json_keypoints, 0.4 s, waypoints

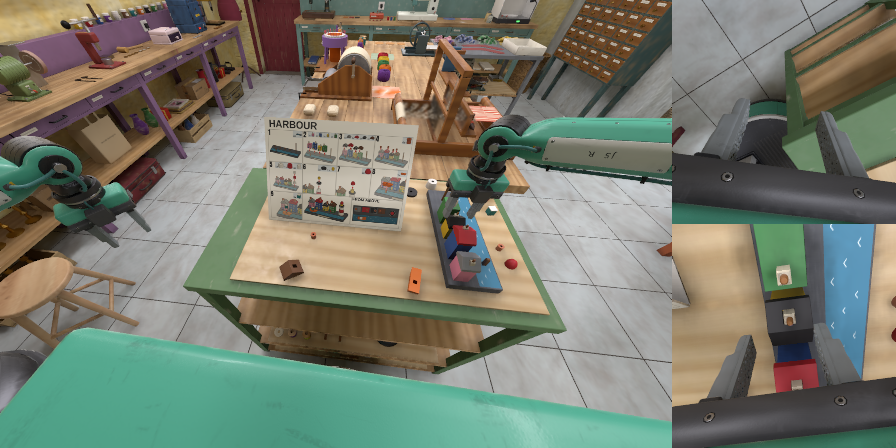R 576 -255 125, 0 0 -100, 7 -100 0, 52. L 394 555 123, 1 0 -100, 77 -63 0, 59. Base. Camera 131 11 556, 64 9 -76, 14 -99 0
{"right": {"points": [576.1, -254.4, 244.6, 573.4, -218.9, 124.4, 578.4, -291.0, 124.8]}, "left": {"points": [392.7, 555.3, 243.2, 424.3, 530.3, 123.4, 362.9, 580.5, 123.1]}, "base": [0.0, 0.0, 0.000]}

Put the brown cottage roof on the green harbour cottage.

{"right": {"points": [531.5, -145.9, 261.4, 511.9, -116.4, 141.2, 550.7, -177.3, 141.6]}, "left": {"points": [393.0, 555.8, 242.9, 424.5, 530.7, 123.1, 363.1, 581.0, 122.7]}}
